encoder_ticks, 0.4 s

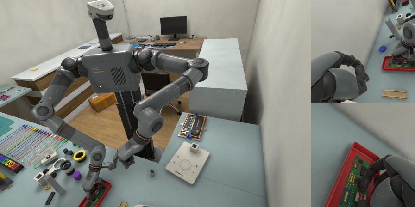R joints 59 34 -111 88 24 -69 137, 532 -111 20, 2 0 -100, 84 -54 2, 7, tips 17 30 108, 25 63 109, 6 44 74, -13 41 66. L joints 55 75 -59 115 96 -45 -22, 564 149 314, 8 -4 -100, -39 92 -7, 0, tips 35 -77 94, 30 -110 121, 6 -40 64, -13 -37 59. Torso joints 791. Base. Camera 943 340 877, -81 -11 -58, -4 99 -12
2725,2431,790,3051,2319,1261,3607,7,17,30,108,25,63,109,6,44,74,-13,41,66,2677,2899,1380,3352,3144,1539,1794,0,35,-77,94,30,-110,121,6,-40,64,-13,-37,59,791,0,0,2048

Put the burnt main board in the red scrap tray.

2771,2494,813,3161,2348,1211,3588,7,17,31,108,25,63,109,6,44,74,-13,41,66,2676,2899,1380,3351,3144,1539,1793,0,35,-77,94,29,-110,121,6,-40,64,-13,-37,60,792,0,0,2048
